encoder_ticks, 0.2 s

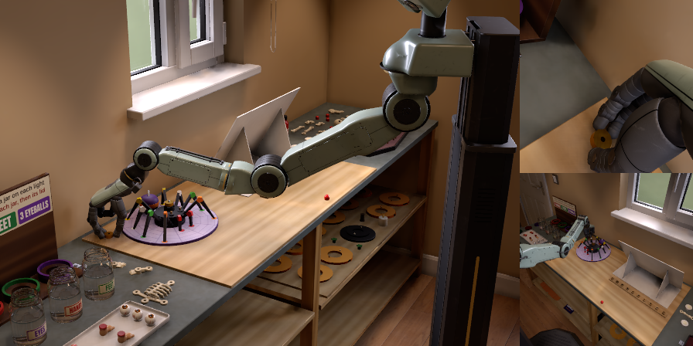R joints 2 53 51 1 -67 -2, 888 -4 28, 0 0 -100, 100 0 0, 22, tips 20 34 148, 31 75 151, 8 76 150, -13 49 80. Torso joints 479. Base. Camera 281 1857 979, 9 -92 -37, -100 -10 1
2070,2646,2625,2063,1290,2028,22,20,34,148,31,75,151,8,76,150,-13,49,80,479,0,0,2048

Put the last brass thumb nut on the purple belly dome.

2070,2646,2625,2063,1290,2027,5,19,36,148,30,69,149,8,72,150,-13,49,80,479,0,0,2048
